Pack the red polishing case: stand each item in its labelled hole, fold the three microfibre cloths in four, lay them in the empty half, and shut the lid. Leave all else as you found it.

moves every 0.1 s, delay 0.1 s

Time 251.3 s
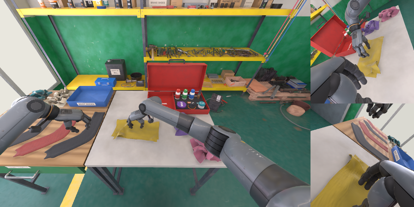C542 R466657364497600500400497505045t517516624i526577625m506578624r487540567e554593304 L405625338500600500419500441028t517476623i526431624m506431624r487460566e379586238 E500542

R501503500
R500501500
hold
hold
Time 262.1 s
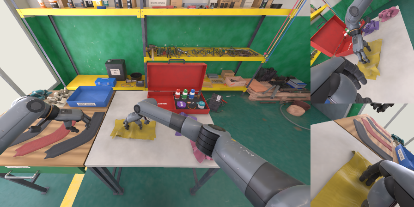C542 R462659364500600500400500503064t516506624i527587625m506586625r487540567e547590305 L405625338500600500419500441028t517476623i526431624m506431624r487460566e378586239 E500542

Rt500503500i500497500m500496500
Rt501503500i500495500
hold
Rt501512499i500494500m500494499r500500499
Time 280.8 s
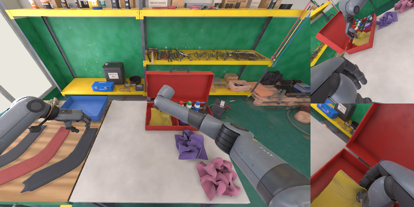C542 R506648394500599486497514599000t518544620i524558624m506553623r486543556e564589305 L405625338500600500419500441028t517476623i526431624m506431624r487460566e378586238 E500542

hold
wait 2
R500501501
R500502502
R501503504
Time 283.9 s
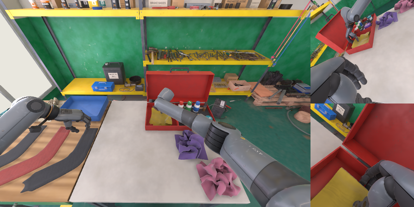C542 R507655402500600491497509600026t517525623i525568624m506568624r487540567e555589306 L405625338500600500419500441028t517476623i526431624m506431624r487460566e378586238 E500542

hold
R500497500
R500493500501500500500
R500488499
R500484499502500500500e512495502
R500479498502500500500
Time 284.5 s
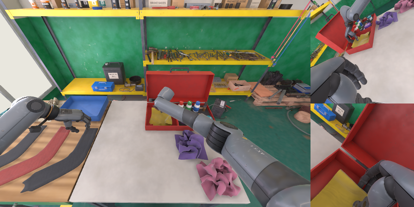C542 R507651402500600492497508600026t517525623i525568624m506568624r487540567e558588307 L405625338500600500419500441028t517476623i526431624m506431624r487460566e378586238 E500542

R500476497502500500500
R500477494502500500500
R500478491502500500500
R500479488502500500500
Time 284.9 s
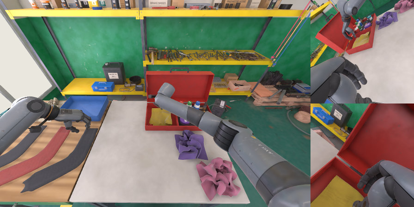C542 R507642400500600496497504600026t517525623i525568624m506568624r487540567e566587306 L405625338500600500419500441028t517476623i526431624m506431624r487460566e378586238 E500542

R500481485
R500482484501500500500
R500483484501500500500
R500484485501500500500
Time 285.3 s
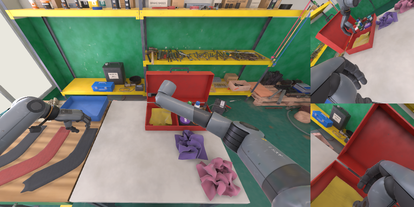C542 R507633394500600499497501600026t517525623i525568624m506568624r487540567e573587305 L405625338500600500419500441028t517476623i526431624m506431624r487460566e378586238 E500542

R500486488501500500500
R500491491e508497499
R500495495500500500500
R500497498
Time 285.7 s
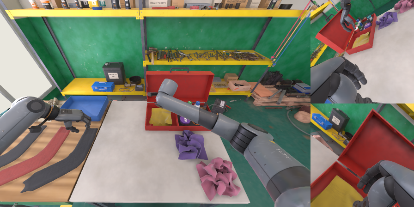C542 R507628389500600500497500600026t517525623i525568624m506568624r487540567e577587304 L405625338500600500419500441028t517476623i526431624m506431624r487460566e378586239 E500542

hold
hold
B499500500
B491500500
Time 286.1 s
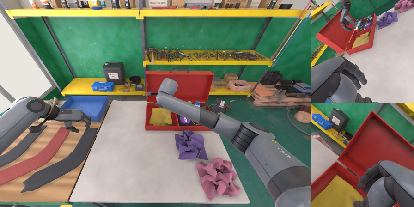C542 R507627389500600500498500600026t517525623i525568624m506568624r487540567e577586304 L405625338500600500419500441028t517476623i526431624m506431624r487460566e378586238 E500542

B477500500
B463500500
B452500500
B447500500
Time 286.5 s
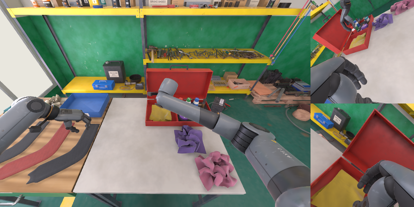C542 R507628389500600500497500600026t517525623i525568624m506568624r487540567e577586303 L405625338500600499419500441028t517476623i526431624m506431624r487460566e379586238 E500542

B449500500
B456500500
B467500500
B483500500
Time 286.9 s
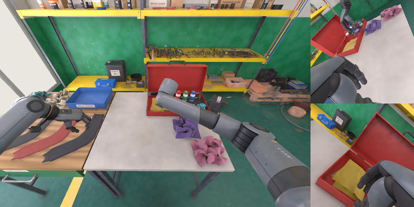C542 R507627389500600501497499600026t517525623i525568624m506568624r487540567e577587305 L405624339500600500419500441028t517476623i526431624m506431624r487460566e378586240 E500542

hold
hold
hold
hold
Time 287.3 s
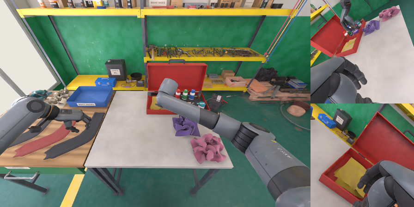C542 R507628389500600500498500600026t517525623i525568624m506568624r487540567e577586303 L405625338500600500419500441028t517476623i526431624m506431624r487460566e378586237 E500542

hold
R503499497t500496500i500504500m500504500 L505499499t500504500i500496500m500496500
R506500498t500495500i500505500m500505500 L511501501500501500500t500506500i501494500m500494500
R511501497500499500500 L521502503500503500500
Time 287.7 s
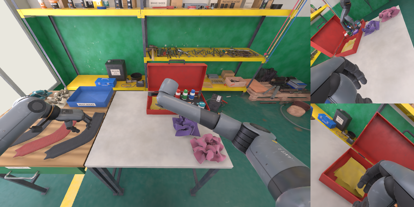C542 R509627388500600500497500600033t517522623i526572624m506572624r487540567e578587303 L408625338500600500419500442037t517480623i526426624m506427624r487460566e379586239 E500542

R515500494500498500500 L530502503500504500500
R520499491500498500500 L537501502500504500500
R522499489500498500500 L542501503500504500500
R523500490500498500500 L543502504501505500500
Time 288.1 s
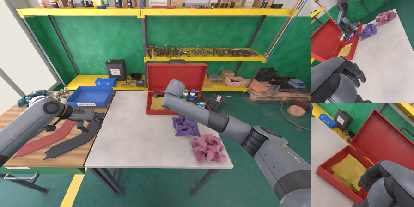C542 R517627385500600501494499600035t516521623i526573624m506573624r487540567e586588299 L423626340500600499415500447040t517481623i526425624m506425625r487460566e380588245 E500542

R523500491500498500500 L543502504501505500500
R522500491500498500500 L543502504500505500500
R522500490499498500500 L544502504500505500500
R523499489499498500500e521494487 L543502503501504499500
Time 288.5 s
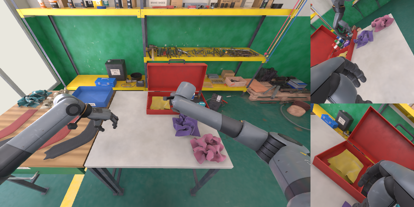C542 R527627381500600500492500600035t516521623i526573624m506573624r487540567e595588294 L442627343499600500411499454040t517481623i526425624m506425625r487460566e384592254 E500542

R523499490500498500500 L543502503501505499500
R522500490500498500500 L543502503500505500500
R523500490500498500500 L543503504500505500500
R523499491500498500500 L543503504501505499500
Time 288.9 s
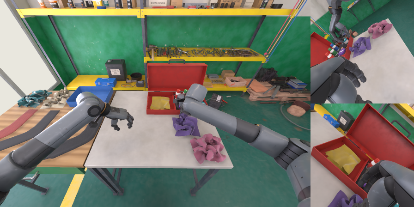C542 R537627377500600501488499599035t516521623i526573624m506573624r487540567e604585287 L462628345499600500408499461040t517481623i526425624m506425625r487460566e391596265 E500542

R522500490499498500500 L544502504501505499500
R522500490500498500500 L543502504500504500500
R523501490500498500500 L543502504500504500500
R522502489500498500500 L543503504501505500500
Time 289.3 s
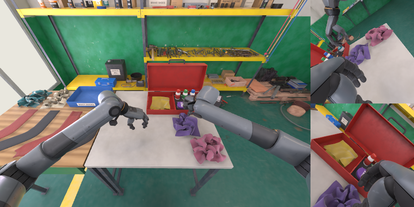C542 R547627373500600501485499599035t517521623i526573624m506573624r487540567e612583280 L481629347500600500406499467040t517481623i526425624m506425625r487460566e401599276 E500542

R521503489500497500500 L542505505501505499500
R521506489500497500500 L541509506500505499500
R519509488499497500500 L541512506500506500500
R518511487499496500500 L541515507501506500500
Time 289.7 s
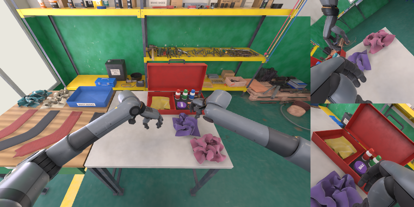C542 R556630368500600500481499598035t517521623i526573624m506573624r487540567e618580272 L500633350499600500403499476040t517481623i526425624m506425625r487460566e413601286 E500542

R517513487500496499500e511490483 L540516507501505499500
R516514487500496500500 L539516507501505499500
R515514488500496500500 L538516507501505500500
R514512489500497500500 L535514507500505500500
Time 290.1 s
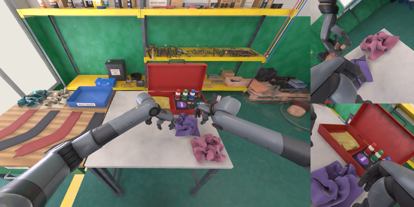C542 R565636362500600501474499597035t517521623i526573624m506573624r487540567e622576265 L520641354499600500401499485040t517481623i526425624m506425625r487460566e428601293 E500542

R512511490500497500500 L530512506500504499500
R508507493 L521509504501503499500
R504504496500499500500 L512505502
L505501501
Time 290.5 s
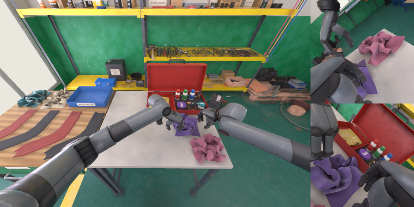C542 R568639359500600501472499596035t517521623i526573624m506573624r487540567e624574261 L528644356500600500401500489040t517481623i526425624m506425625r487460566e437600296 E500542

R500501499
hold
hold
R500501500t500497500i500503500m500503500
R499502501500501500500t500495500i500505500m500505500
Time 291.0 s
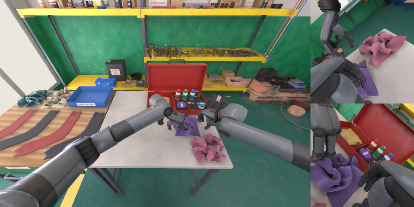C542 R568640359500600501472499596037t516520623i526573624m506574624r487540567e624574261 L528644356500600501401500488040t517481623i526425624m506425625r487460566e437600296 E500542

R498505501500504500500
R498508502500505500500
R498510502500506500500
R498511502500507500500
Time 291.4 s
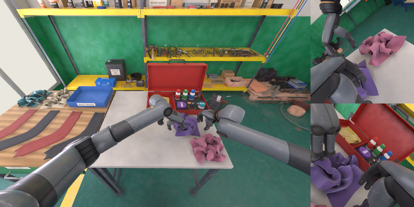C542 R567642360500600501477499597045t516516623i526577624m506578624r487540567e622578262 L528644356500600501401500488040t517481623i526425624m506425625r487460566e437600296 E500542

R497512502500507500500
R497512502499507500500
R497512502500508500500
R497513503500507500500
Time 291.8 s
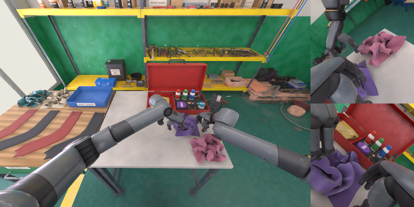C542 R566648361500600500488500599045t516516623i526578624m506578624r487540567e619585263 L528644356500600501401500488040t517481623i526425624m506425625r487460566e437600296 E500542

R497516502500506500500
R498518501500505499500
R499518500
R500516500
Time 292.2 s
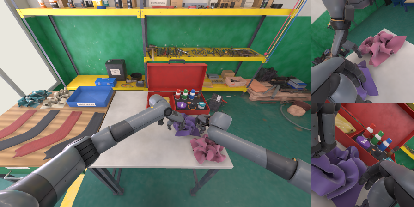C542 R565656362500600499497501600045t516516623i526578624m506578624r487540567e616591263 L528644356500600501401500488040t517481623i526425624m506425625r487460566e437600296 E500542

R500511500
R500506500
R500503500
hold
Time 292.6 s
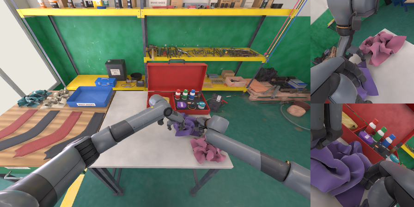C542 R565659362500600500497500600045t516516623i526578624m506578624r487540567e615593263 L528644356500600501401500488040t517481623i526425624m506425625r487460566e437600296 E500542

hold
R499501500
R499502500
R499502500
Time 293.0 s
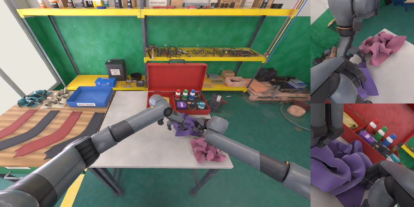C542 R565660362500600500497500600045t516516623i526577624m506578624r487540567e615593263 L528644356500600501401500488040t517481623i526425624m506425625r487460566e437600296 E500542

R499502500
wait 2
Rt501506500i500496500m500496500
hold
Ri500496500m500496500
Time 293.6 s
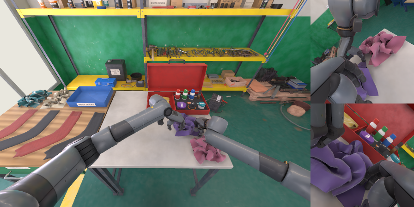C542 R565660362500600500497500600039t516519623i526574624m506574624r487540567e615593264 L528644356500600501401500488040t517481623i526425624m506425625r487460566e437600296 E500542

Rt501505500i500496500m500496500
Ri500496500m500496500
Ri500496500m500496500
Rt500504500i500496500m500496500
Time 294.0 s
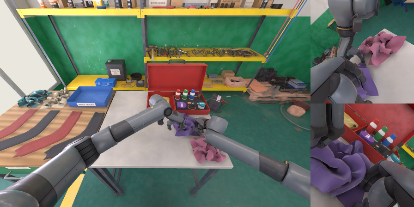C542 R564660362500600500497500600032t517521624i526570624m506570624r487540567e615593264 L528644356500600501401500488040t517481623i526425624m506425625r487460566e437600296 E500542

Rt500504500i500496500m500496500
Rt500505500i500496500m500496500
Rt500505500i500496500m500496500
Rt501505500i500496500m500496500
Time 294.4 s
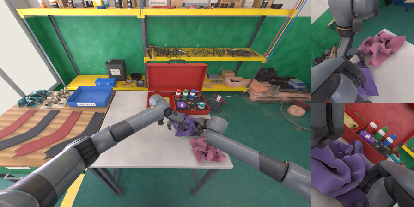C542 R564660362500600500497500600024t516524624i525565624m506565624r487540567e615593264 L528644356500600501401500488040t517481623i526425624m506425625r487460566e437600296 E500542

Rt501506500i500496500m500496500
Rt501506500i500496500m500496500
R500503500t500506500i500496500m500496500
Rt500506499i500496500m500496500
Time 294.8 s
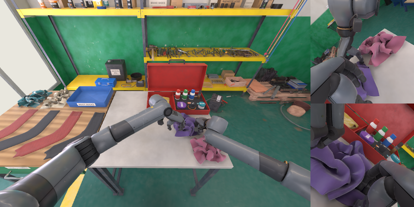C542 R564660362500600500497500600015t516528624i525561625m506560624r487540567e615593264 L528644356500600501401500488040t517481623i526425624m506425625r487460566e437600296 E500542

Rt500507499i500495500m500496500
R501503500i500495500m500495500
Rt501505500i500495500m500495500
Rt501505500i499494500m500495500
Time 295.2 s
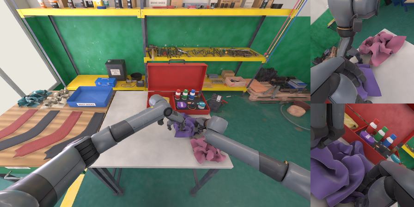C542 R564660362500600500497500600008t516532624i524557625m506556625r487540567e615593264 L528644356500600501401500488040t517481623i526425624m506425625r487460566e437600296 E500542

Rt501501500i499494500m500494500
Ri499493499m500498499
Rt501510498i500494498m500495498
Rt502523492i499489495m500490494r500500498
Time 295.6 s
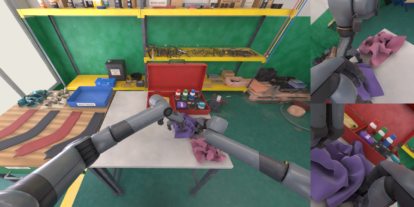C542 R564660362500600500497500600002t517533624i524550625m506553625r487540567e615593264 L528644356500600501401500488040t517481623i526425624m506425625r487460566e437600296 E500542

Rt504534485i499485492m500485491r500500497
Rt505536482i499482491m500484490r500500497
Rr500500497
Rr500500497
Rr500500497
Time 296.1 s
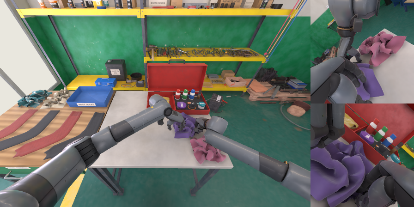C542 R564660362500600500497500600000t517537623i524552625m506551624r487540563e615593264 L528644356500600501401500488040t517481623i526425624m506425625r487460566e437600296 E500542

Ri498481491m500484491r500500497
Rr500500497
hold
Ri498480491r500501498
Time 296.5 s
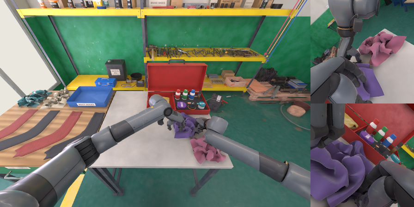C542 R564660362500600500497500600000t517537623i524551625m506551624r487540558e615593264 L528644356500600501401500488040t517481623i526425624m506425625r487460566e437600296 E500542

hold
Rr500501499
Rt505536482r500501499
Rm500484490r500502499
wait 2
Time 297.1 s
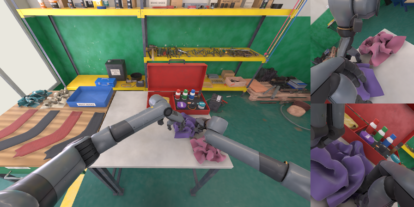C542 R564660362500600500497500600000t517537623i524551625m506551624r486543556e615593264 L528644356500600501401500488040t517481623i526425624m506425625r487460566e437600296 E500542

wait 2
L500501500t500494500i500505500m500505500
L501502500500499500500t500489500i499510500m500511500
L502504500500497500500t500488500i499511500m500512500
L502505499500495500500t500499500i500502500m500501500
L503505499500494500500t501492498i500503499m500504498r500500499
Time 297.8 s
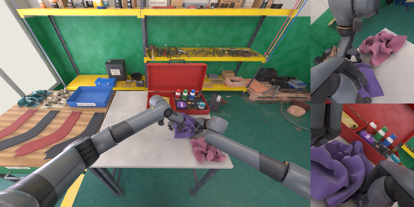C542 R564660362500600500497500600000t517537623i524551625m506551624r486543556e615593264 L528646355500600501401500484020t517471623i525435624m506435625r487460566e437601295 E500542

L503505499500494500500t500501500i500502500m500503500r500500501
L503506499500494500500t500498500r500500501
L503507499500494500500t499499501i500503501m500502501
L503506499500493500500t500496499i500502499m500502499r500500499
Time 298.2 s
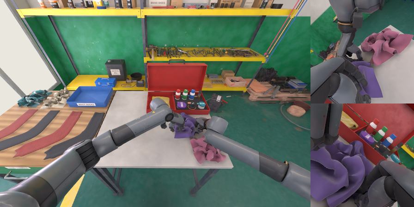C542 R564660362500600500497500600000t517537623i524551625m506551624r486543556e615593264 L530648355500600500403500475015t517469623i525437625m506438625r487460567e438603293 E500542

L503506499500493500500t502483494i499508497m500509496r500500497
L503507499500494500500t500499500i500501500m500501500r500500499
L503507500500494500500t500494498i500504499m500503499r500500499
L503506500500493500500t501489496i499506498m500505498r500500497
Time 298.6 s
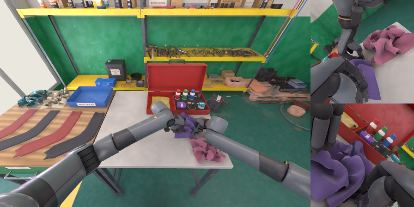C542 R564660362500600500497500600000t517537623i524551625m506551624r486543556e615593264 L531651355500600500406500466003t518461621i525441623m506443623r487460565e439606291 E500542

L503507499500493500500t500504502i500498501m500498501r500500501
L503510499500494500500t499510503m500494502
L503513500500495500500t499511504r500500503
L502515500500497500500m500497501
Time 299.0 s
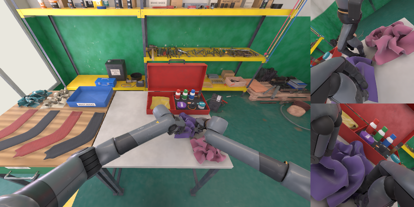C542 R564660362500600500497500600000t517537623i524551625m506551624r486543556e615593264 L532654354500600500410500457008t517464622i525440624m506440624r487460566e440608289 E500542

L501514499
L500510500
L500506501
L499504501
